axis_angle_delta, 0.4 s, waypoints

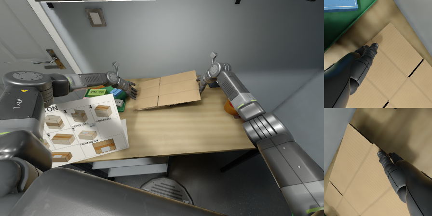R 656 3 153, 7 88 -46, 45 -44 -78, 29, tips 56 104 74, 26 142 97, 4 155 100, -17 145 97, -40 124 83. L 607 280 102, 37 -87 -32, -32 -45 84, 31, tips 55 -104 74, 27 -144 97, 5 -157 98, -18 -150 91, -40 -123 85. Base. Head 14 52. Camera 62 15 644, 60 15 -78, 24 -97 0

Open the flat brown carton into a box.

right position: -0.4 2.7 -0.2; rotation: 0.99 0.14 0.01 2.7; gripper: 2.8; thumb: -0.1 0.0 0.0; index: 0.0 -0.2 0.4; middle: 0.0 -0.4 0.5; ring: 0.0 -0.1 0.1; little: 0.0 -0.3 0.5
left position: -0.3 -2.4 -0.7; rotation: -0.96 0.07 -0.29 6.3; gripper: 1.6; thumb: 0.0 0.0 0.0; index: 0.0 0.0 0.0; middle: -0.3 1.3 1.5; ring: -0.9 1.6 1.6; little: 0.0 0.0 0.0
base: 0.0 0.0 0.0
